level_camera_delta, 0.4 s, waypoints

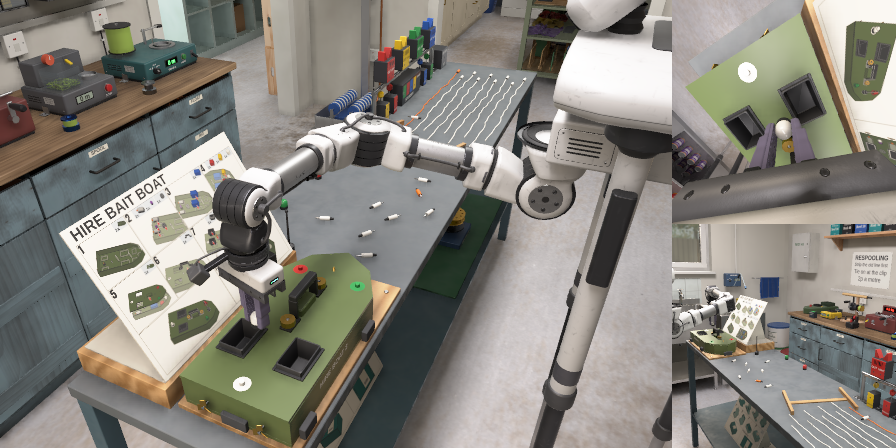R -145 644 706, 1 100 1, -75 0 66, 21. Base. Camera 790, -1 55 84, 100 2 0

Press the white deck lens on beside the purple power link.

R481527422501501501480 B500500500
